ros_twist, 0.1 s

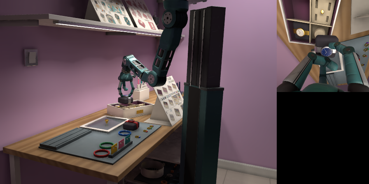R 203 -410 161, 1 1 -100, 5 100 1, 40, tips 0 29 107, 24 14 154, -24 14 154. Base. Camera 783 1263 489, -37 -91 -17, -93 37 2

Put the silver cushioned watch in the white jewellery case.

twist: {linear: {x: -0.101, y: -0.221, z: 0.001}, angular: {x: -0.02, y: -0.01, z: -0.15}}
gripper: {position: 0.025}
thumb: {thumb_x: 0.000, thumb_y: 0.000, thumb_z: 0.000}
index: {index_x: 0.000, index_y: 0.000, index_z: 0.000}
middle: {middle_x: 0.000, middle_y: 0.000, middle_z: 0.000}
cmd_vel: {linear: {x: 0.000, y: 0.000}, angular: {z: 0.00}}
